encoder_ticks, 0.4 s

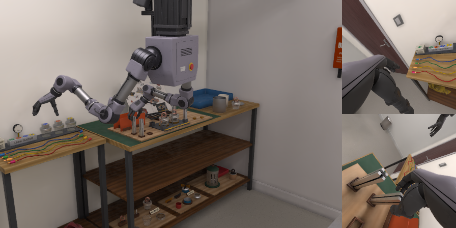R joints 4 13 100 45 -73 -85, 494 -258 137, 40 -8 -91, 20 98 0, 40, tips 15 19 125, 23 75 126, 5 75 125, -11 40 66, -27 37 59. L joints 22 19 100 0 -84 34, 578 428 327, 12 -3 -99, -83 -55 -9, 96, tips 15 12 123, 26 -105 124, 5 -106 125, -16 -106 122, -40 -102 103. Torso joints 769. Base. Camera -1090 1722 897, 52 -81 -28, -84 -54 0
2088,2192,3182,2558,1215,1076,40,15,19,125,23,75,126,5,75,125,-11,40,66,-27,37,59,2296,2268,3187,2053,1093,2436,96,15,12,123,26,-105,124,5,-106,125,-16,-106,122,-40,-102,103,769,0,0,2048

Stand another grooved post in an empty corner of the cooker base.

2091,2189,3175,2556,1218,1072,27,15,26,125,22,67,126,5,70,125,-11,40,66,-27,37,59,2296,2268,3187,2053,1093,2436,96,15,12,123,26,-105,124,5,-106,125,-16,-106,122,-40,-102,103,769,0,0,2048
